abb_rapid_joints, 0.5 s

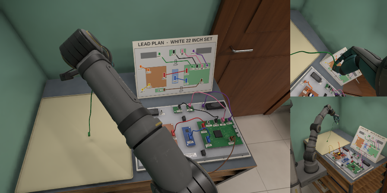R joints -38 32 -8 45 -24 77 29, 550 231 1199, 0 -21 -98, 100 -1 1, 2, tips 13 29 104, 13 50 105, 5 38 52. Torso joints 556. Base. Camera 161 167 1601, 58 -7 -81, -12 -99 0
MoveAbsJ [-37.9,32.1,-8.2,44.8,-24.1,76.6,28.6], vmax, fine, tool0;
g_MoveTo 1.8;
Set_thumb [12.8,29.5,103.8];
Set_index [13.5,49.9,104.7];
Set_middle [5.5,37.9,52.2];
Set_torso [556.0];
Set_base [0.0,0.0,0.0];

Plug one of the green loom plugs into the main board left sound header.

MoveAbsJ [-37.9,32.1,-8.2,44.7,-24.1,76.7,28.6], vmax, fine, tool0;
g_MoveTo 0.0;
Set_thumb [13.9,41.2,99.9];
Set_index [15.2,39.5,100.8];
Set_middle [5.4,37.5,52.5];
Set_base [0.1,0.0,0.0];
